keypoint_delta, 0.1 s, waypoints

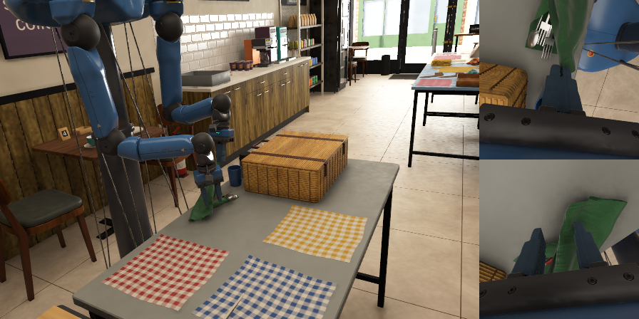R -143 587 1201, 4 99 11, -94 8 -33, 40. L -113 500 1383, -10 98 -18, -87 1 49, 2. Base. Camera 1451, -3 34 94, 100 7 0

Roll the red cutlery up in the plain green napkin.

R496497501509499494503499526 L499500500505500498497500502 B500500500
